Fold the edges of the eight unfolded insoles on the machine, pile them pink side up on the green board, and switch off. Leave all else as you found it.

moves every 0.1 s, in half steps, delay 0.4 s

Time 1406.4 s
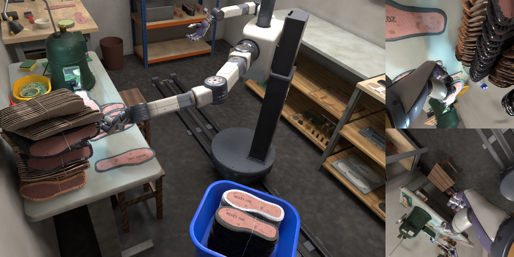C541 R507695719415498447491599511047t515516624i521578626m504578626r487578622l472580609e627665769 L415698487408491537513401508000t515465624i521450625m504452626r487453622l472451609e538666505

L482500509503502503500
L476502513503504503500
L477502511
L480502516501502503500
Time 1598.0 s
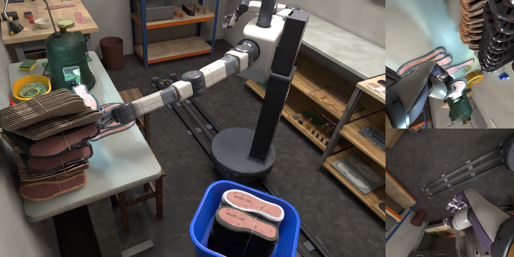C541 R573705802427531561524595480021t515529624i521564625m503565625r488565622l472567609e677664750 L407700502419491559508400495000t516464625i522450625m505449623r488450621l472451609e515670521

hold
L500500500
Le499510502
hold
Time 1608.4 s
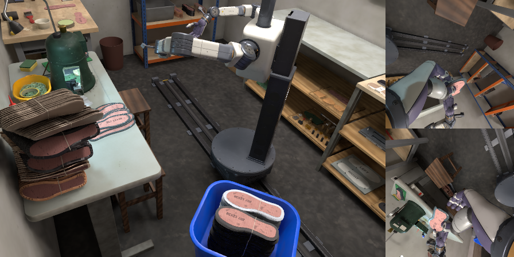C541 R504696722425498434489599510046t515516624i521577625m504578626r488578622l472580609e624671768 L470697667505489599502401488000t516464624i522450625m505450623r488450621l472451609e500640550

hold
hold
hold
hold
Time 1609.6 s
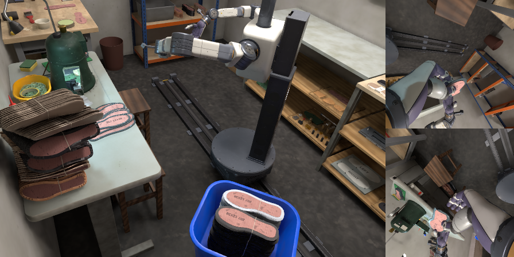C541 R500700718424494435490599503038t515520624i521573625m504573626r488574622l472575609e618673768 L470696667505489599502401488000t516464624i522450625m505450623r488450621l472451609e500640550

R491498495t500504500i500495500m500494500r500495500l501494500
Rt500504500i500494500m500494500r500495500l500494500
Rt500504500i500494500m500494500r500495500l500495500
Rt500504500i500494500m500494500r500495500l500495500
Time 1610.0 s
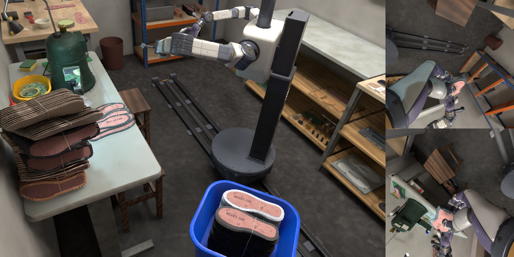C541 R493699711424493436490599501027t515524624i521567626m504565626r488568622l472570609e610673767 L470696667505489599502401488000t516464624i522450625m505450623r488450621l472451609e500640550

Rt500504500i500494500m500494500r500495500l500494500
Rt500505500i500494500m500494500r500495500l500494500
Rt500505500i500494500r500495500l500494500
Rt500505500i500495499m500497499r500495500l500495500
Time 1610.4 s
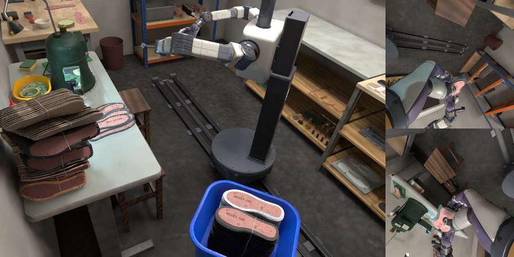C541 R492699711424493436490599501015t515529624i521560626m504558626r488561622l472563609e609673767 L470696667505489599502401488000t516464624i522450625m505450623r488450621l472451609e500640550

Rt500505500r500495500
Rt500503499i500497499m500498499r500492500l500494500
Rt500508497i499495498m500497499
Rt501512495i499492497m501496498
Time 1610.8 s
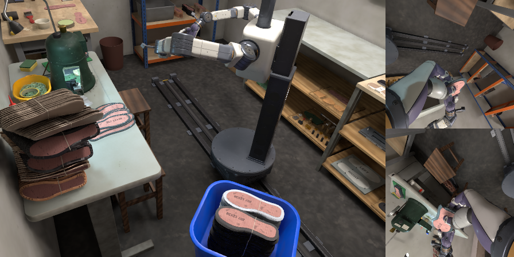C541 R492699711424493436490599501003t515534624i521553626m504551626r488555622l472555610e609673767 L470696667505489599502401488000t516464624i522450625m505450623r488450621l472451609e500640550

Rt501514495i499491497m501496498r501497499
Rm501496498
hold
hold
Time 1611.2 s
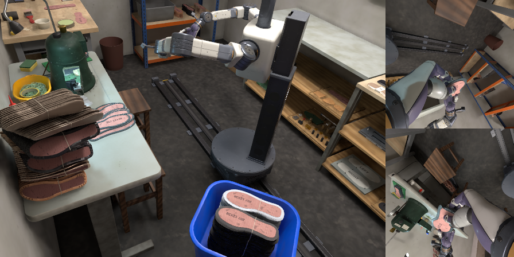C541 R492699711424493436490599501001t515535624i521552626m504550625r487548622l472550610e609673767 L470696667505489599502401488000t516464624i522450625m505450623r488450621l472451609e500640550

hold
hold
Lt500491498i499505499m500501500r500501499
Lt500499500i500501500m500501500r500501500
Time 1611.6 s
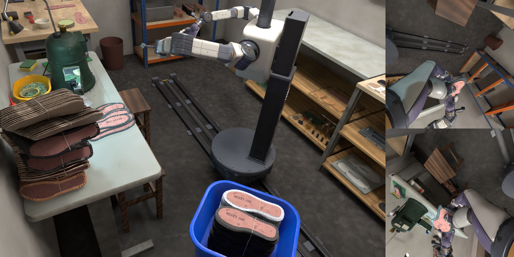C541 R492699711424493436490599502000t515536624i521551626m505550625r488547622l472549610e609673767 L470696667505489599502401488000t516464624i522450625m505450623r488451621l472451609e500640550

Lt500502500i500498500m500498500r500498500l500498500
Lt500503500i501493501m500496500r500496500l500496500
Lt500507499i501490499m500491500r500488501l499492500
Lt500520499i501473499m500482502r500478501l500478501
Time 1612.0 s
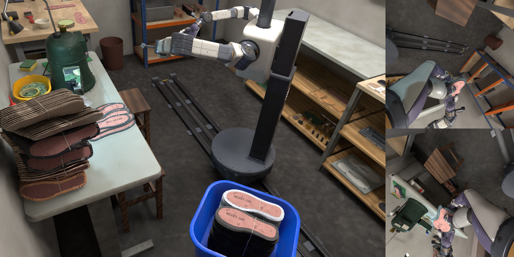C541 R492699711424493436490599502000t515536624i521551626m505550625r488547622l472549610e609673767 L470696667505489599502401488000t516465625i522449626m505449623r488451620l472451609e500640550

Lt500517500i499476499m500479502r500482501l498475500
Lt500510500m499484502l501481500
Li499495500m499491501r499491500l501490499
hold
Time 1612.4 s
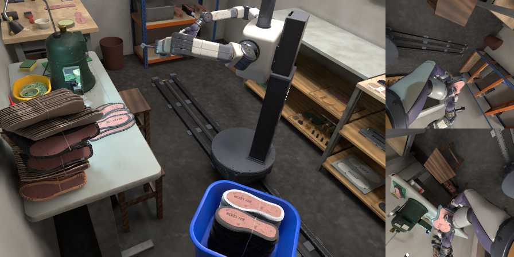C541 R492699711424493436490599502000t515536624i521551626m505549625r488547622l472549610e609673767 L470696667505489599502401488009t516469625i522446627m505445623r488445621l472447609e500640550

Lt499500500l501498499
Lr500499500
hold
hold
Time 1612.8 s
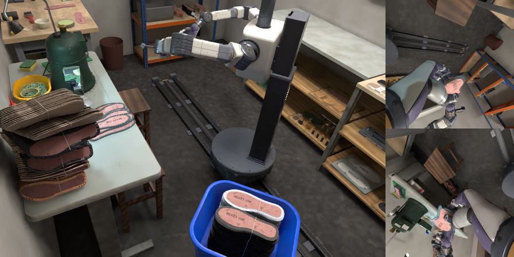C541 R492699711424493436490599502000t516536624i521551626m505549625r488547622l472549610e609673767 L470696667505488599502401488047t516484624i522422626m504423626r488424622l472421610e500640550

L499502491
L500504470
L498506451
L497506442
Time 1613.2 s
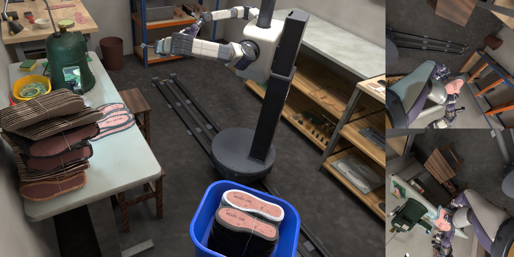C541 R492699711424493436490599502000t516536624i521551626m505549625r488547622l472549610e609673767 L470696667505488599502401488047t515485624i522422626m504423626r487422622l473420609e500640550

L495506441
L496506444
L497506453
L499504472
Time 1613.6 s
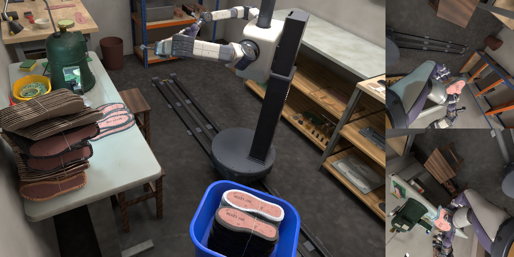C541 R492699711424493436490599502000t516536624i521551626m505549625r488547622l472549610e609673767 L470697661505489599502401488047t515485624i522422626m504423626r487422622l473420609e503642544

hold
hold
hold
hold
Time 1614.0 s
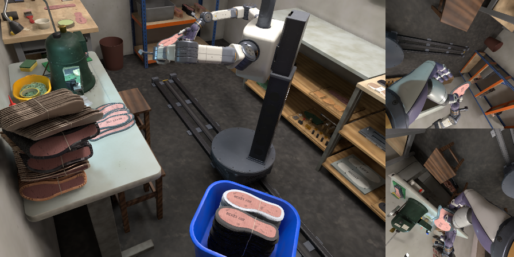C541 R492699711424493436490599502000t516536624i521551626m505549625r488547622l472549610e609673767 L469698651505489599502401488047t515485624i522422626m504423626r487422622l473420609e506643537

L501500498
L503498499
hold
hold
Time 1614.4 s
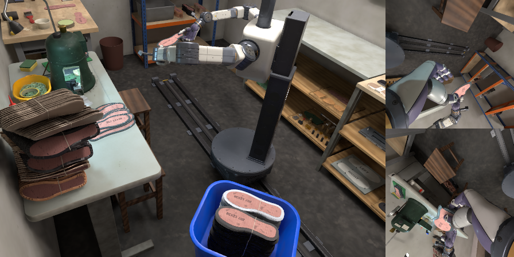C541 R492699711424493436490599502000t516536624i521551626m505549625r488547622l472549610e609673767 L469699650505489599502401488047t515485624i522422626m504423626r487422622l473420609e507643536

hold
hold
hold
L497500497e500494500
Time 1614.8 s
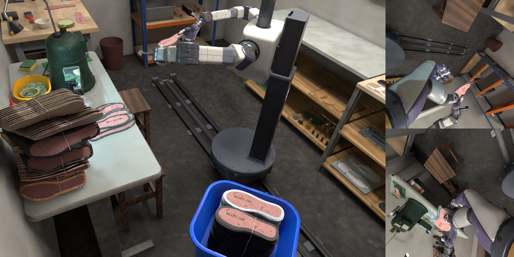C541 R492699711424493436490599502000t516536624i521551626m505549625r488547622l472549610e609673767 L470698650505488599502401488047t515485624i522422626m504423626r487422622l473420609e507643536

Rt502514496 L493496489499498502500e504492495
L488492479499496504500e510492489
L484490467499496504500e518492479
L481486457500496506500e522492474
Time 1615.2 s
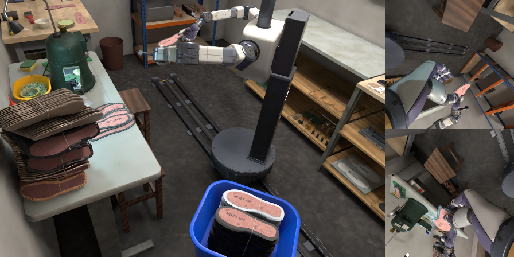C541 R492699711424493436490599502000t516536624i521551626m505549625r488547622l472549610e609673767 L470698650505488599502401488047t515485624i522422626m504423626r487422622l473420609e507643536

L476484447500494506500
L476482441499494508500
L474482434500492506500
L478480431500492506500e540498459
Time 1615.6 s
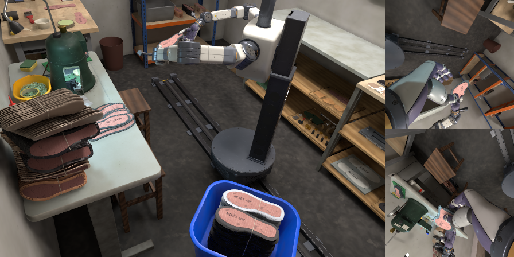C541 R492699711424493436490599502000t516536624i521551626m505549625r488547622l472549610e609672767 L467697646504489599504401489047t515485624i522422626m504422626r487422622l473420609e509642534

L479482425500492506500e542502458
L484484425502492505500e546510454
L488488424503494503500e546522453
L493494428505496504500e543530456
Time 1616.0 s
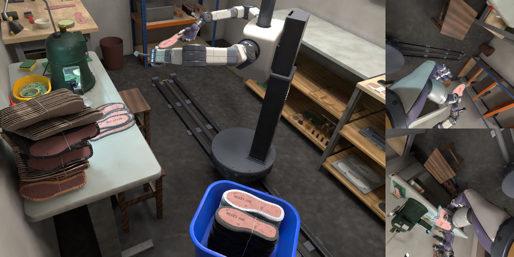C541 R492699711424493436490599502000t516536624i521551626m505549625r488547622l472549610e609672767 L462694635500490599509401490047t515485624i522422626m504422626r487422622l473420609e515641527

L497498435506496502500
L503504444508498501500
L509510456509500499500
L513514469511504500500e523556476
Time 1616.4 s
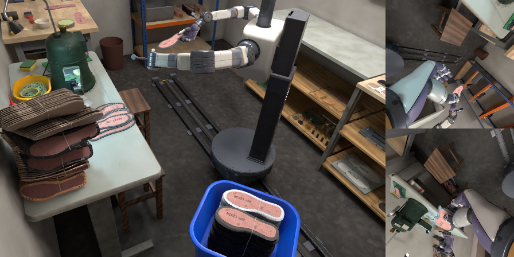C541 R492699711424493436490599502000t516536624i521551626m505549625r488547622l472549610e609672767 L459691620495488599513401489047t515485624i522422626m504422626r487422622l473420609e524643518

L517516483511506500500e517560483
Rt501514495i500493497m500497499 L518520496509510499500e511564487
L521520507510512497500e503560492
L522520516510514497500
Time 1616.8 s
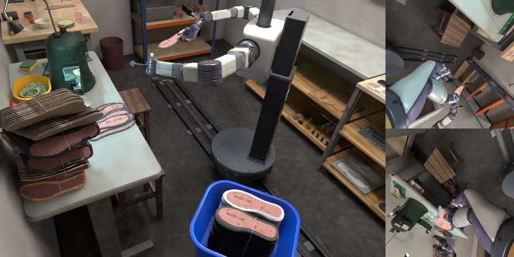C541 R492699711424493436490599502000t516536624i521551626m505549625r488547622l472549610e609672767 L460691607494483598514402484047t515485624i522422626m504422626r487422622l473420609e532654509

L521518524509514499500e490554505
L521516531506516500500e488552509
L522512535506518500500e483542513
L523512538504518499500e482540515
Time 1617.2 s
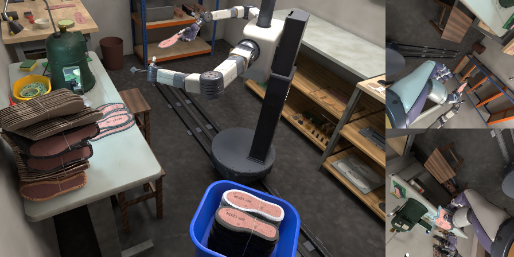C541 R492699711424493436490599502000t516536624i522551626m504550625r488547622l472549610e609672767 L463694606500477597512403477047t515485624i522422626m504422626r487422622l473420609e534663507

L521508537504516501500e482530515
L520506533504514501500e482522515
L517504529502514501500e482518515
L513504524502512501500e485516514
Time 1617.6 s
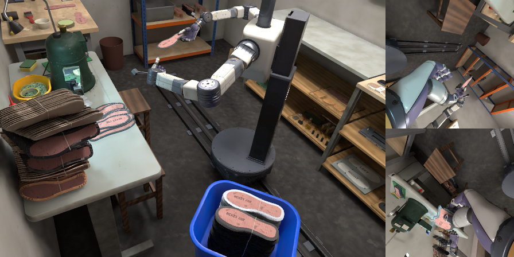C541 R492699711424493436490599502000t516536624i522552626m504550625r488547622l472549610e609672767 L469698613512471595508405470047t515485624i522422626m504422626r487422622l473420609e530675510

L511504518502508501500
L506502513
L504500508500502500500
hold
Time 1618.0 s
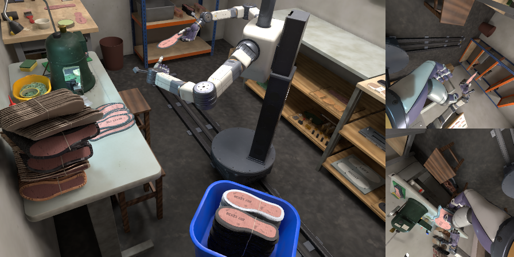C541 R492699711424493436490599502000t516536624i522552626m504550625r488547622l472549610e609672767 L472699619520470593505405468047t515485624i522422626m504422626r487422622l473420609e528679512

hold
hold
hold
R504498482500484500500 L512500515496510505500
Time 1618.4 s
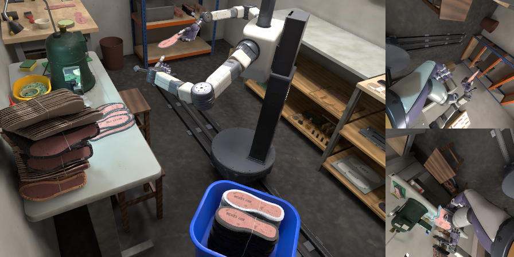C541 R492699711424493436490599502000t516536624i522552626m504550625r488547622l472549610e609672767 L474699622524469592504406467047t515485624i522422626m504422626r487422622l473420609e526681514

R508496465502468501500 L523500531493520508500
R509494456504460501500 L530500542492524510500
R512496460504460501500 L530500542493524508500
R516494461504460501500 L532500541493526508500
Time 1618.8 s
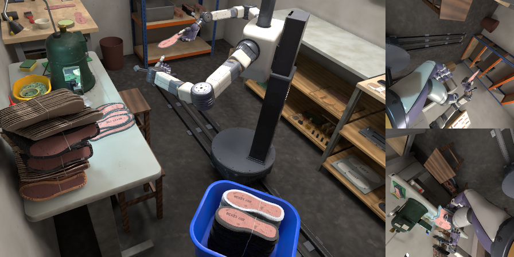C541 R492699711424493436490599502000t516536624i522552626m504550625r488547622l472549610e609672767 L474699622524469592504406467047t515485624i522422626m504422626r487422622l473420609e526681514

R519494464502460501500 L532500543492526510500
R519494469504458501500 L532500543492526510500
R521496471504458501500 L532500543492524510500
R524496474504458501500 L532500543493524508500
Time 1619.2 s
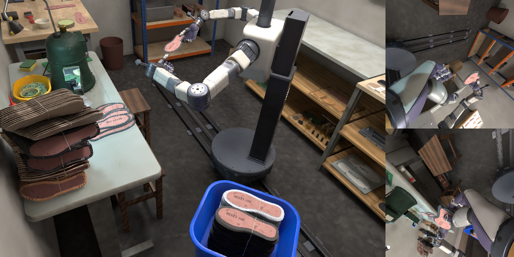C541 R495698703441495419489599501000t516536624i522552626m504550625r488547622l472549610e605675766 L480699629539475589505405471047t515485624i522422626m504422626r487422622l473420609e521685519

R524494479502460501500 L532498543493524508500e466508543
R527496484503460503500 L532498543492526510500
R524496487503462503500 L532498543492526510500
R518496491502474501500 L531500545492526510500
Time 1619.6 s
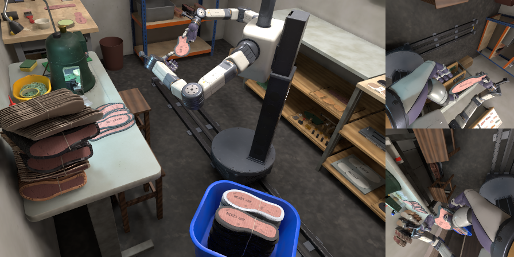C541 R500697695469497405488599500000t516536624i522552626m504550625r488547622l472549610e598678763 L488700638557484580507403475047t515485624i522422626m504422626r487422622l473420609e514691528

L530500542495522509500
L519498526496514505500
L509498510
hold
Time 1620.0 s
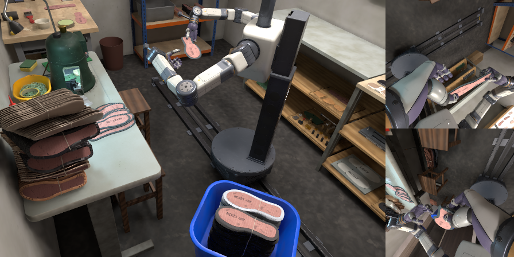C541 R506697692493498400487599499000t516536624i522552626m504550625r488547622l472549610e593678762 L494700645570491571509403478047t515485624i522422626m504422626r487422622l473420609e508692536

R499500497
hold
hold
hold
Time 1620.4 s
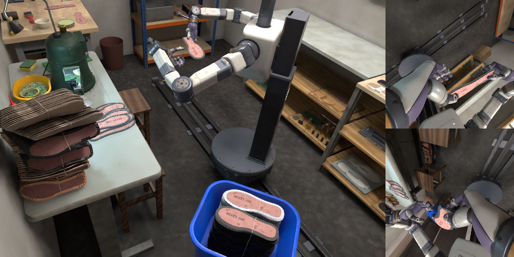C541 R507696691498499400487599499000t516536624i522552626m504550625r488547622l472549610e592678761 L498700650577496563511402480047t515485624i522422626m504422626r487422622l473420609e504693543

hold
hold
hold
hold
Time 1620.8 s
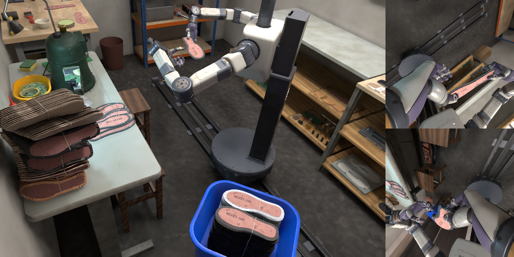C541 R507696691498499400487599499000t516536624i522552626m504550625r488547622l472549610e592678761 L498700650577496563510402480047t515485624i522422626m504422626r487422622l473420609e504693543

hold
L521500520501500496500t500495500i499505500m500505500r500505500l500506500
L541498542505500493500t500494500m500506500
L551498549505502493500i500505500m500506500r500505500l500506500
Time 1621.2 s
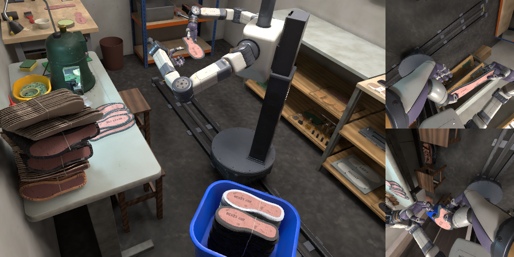C541 R507696691498499400487599499000t516536624i522552626m504550625r488547622l472549610e592678761 L498700650577496563510402480047t515485624i522422626m504422626r487422622l473420609e504693543

L546496544502500494500t500495500i500506500m500506500r500505500l500505500
L539496535t500496500i500505500m500506500r500505500l500505500
L533496528501500498500t500496500i500506500m500506500r500505500l500505500
L520498515t500495500i500506500m500506500r500505500l500505500
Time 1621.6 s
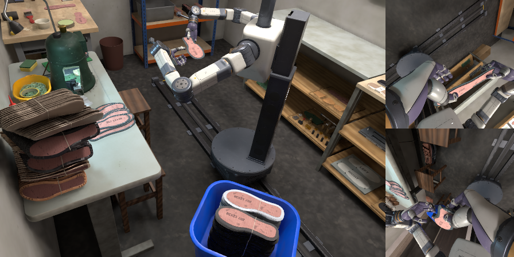C541 R507696691498499400487599499000t516536624i522552626m504550625r488547622l472549610e592678761 L502700654577493563508403479040t515481625i521426626m504426626r487426622l473425609e504694544

Lt500495500i500506500m500506500r500505500l500505500
L502500501t500495500i500506500m500506500r500505500l500505500
Lt500495500i500506500m500506500r500505500l500505500
Lt500495500i500506500m500506500r500505500l500505500
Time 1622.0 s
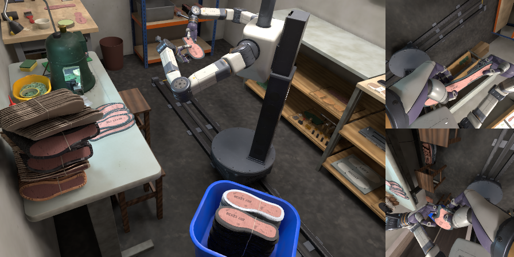C541 R507696691498499400487599499000t516536624i522552626m504550625r488547622l472549610e592678761 L510699661577490563506403478028t515476625i521432626m504434626r487432622l472431609e503696548

Lt500495500i500506500m500506500r500505500l500505500
Lt500495500i500506500m500506500r500505500l500505500
Lt500494499i500506499m500505499r500505500l500505500
Lt500494499r500506500l500505500
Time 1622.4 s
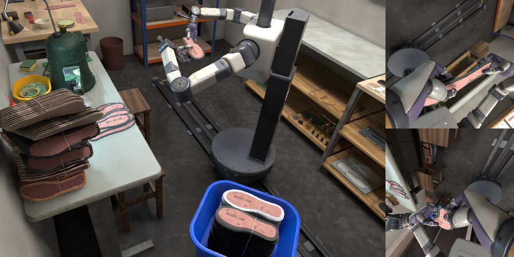C541 R507696691498499400487599499000t516536624i522552626m504550625r488547622l472549610e592678761 L511699662577490563505403478014t515470625i521440626m504441626r487438622l472437609e503697549

Lt500496499r500509500l500508500
Lt501491497i500506498m500503499
Ri499494498m500496498r500498498 Lt501485495i499509497m501504498
Lt501483494i499510496m501505497l501501500
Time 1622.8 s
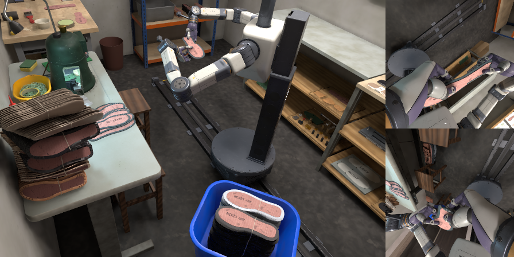C541 R507696691498499400487599499000t516536624i522552626m504550625r488547622l472549610e592678761 L511699662577490563505403478002t515464625i521447626m504449626r487444622l472444609e503696549

Li499511496r501503498
Lm500505498
Rt500514495i499493497r500499500
Lr500502499
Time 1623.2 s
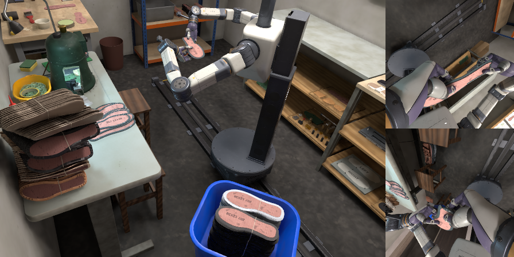C541 R507696691498499400487599499000t516536624i522552626m504550625r488547622l472549610e592678761 L511699662577490563505403478000t515463624i521447626m504449626r487452622l472451609e503696549

hold
hold
Rt500510497i499495499m500497499
Rt500503499i500499499m500499499r500499500
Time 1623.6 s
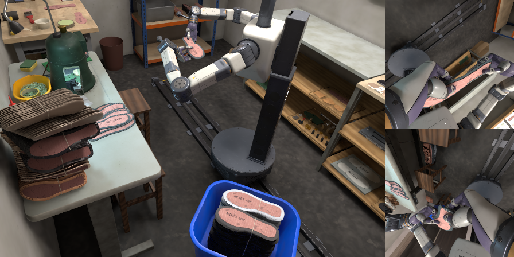C541 R507696691497499400487599499000t516537624i522552626m504550625r487547621l472549610e592678761 L511699662577490563505403478000t516463624i522448626m504450625r488453621l473451609e503696549

Rt500499500i500501500m500501500r500501500l500501500
Rt500497500i500503499m500504500r500504500l500504500
Rt500496500i500508500m500507500r500507500l499506500
Rt499483499i501523498m500518500r500520500l499520500
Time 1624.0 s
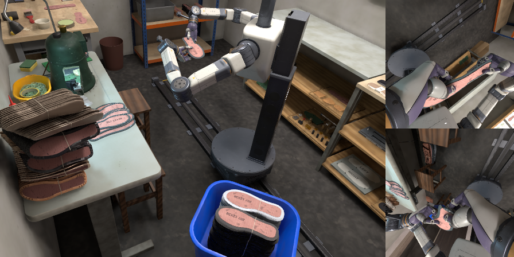C541 R507696691497499400487599499000t516536624i522552626m504550626r487547621l472549610e592678761 L511699662577490563505403478000t516463624i522448626m504450625r487453621l473451609e503696549

Rt499480499i500523499m500521500r499524501l499524501
Rt499487500i499518500r501518500
Rm500511500r501510500l501511499
Ri499502500r501507499l502506499
